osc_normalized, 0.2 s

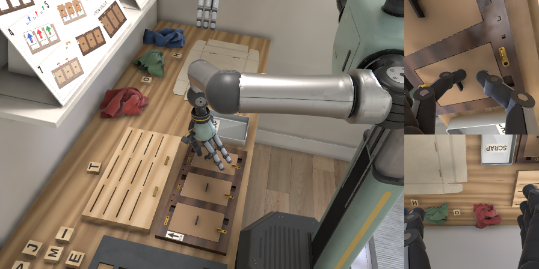R 530 -280 408, 0 0 -100, 0 100 0, 126, tips 0 -75 145, 23 74 147, 0 74 147, -23 74 147. L 474 39 57, -14 8 -99, 84 -52 -16, 13, tips 0 16 145, 23 -99 132, 0 -15 147, -23 -96 135. Base. Camera 414 912 963, 6 -73 -68, -99 -15 8

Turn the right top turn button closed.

[0.000, 0.000, 0.000, 0.000, 0.000, 0.000, -1.00, 0.000, 0.000, 0.000, 0.000, 0.000, 0.000, 0.000, 0.000, 0.000, 0.000, 0.000, 0.000, 0.188, 0.011, -0.022, 0.021, 0.055, 0.480, 0.79, 0.000, 0.000, 0.000, 0.000, 0.000, 0.000, 0.000, 0.000, 0.000, 0.000, -0.015, -0.013, 0.000, 0.000, 0.000]
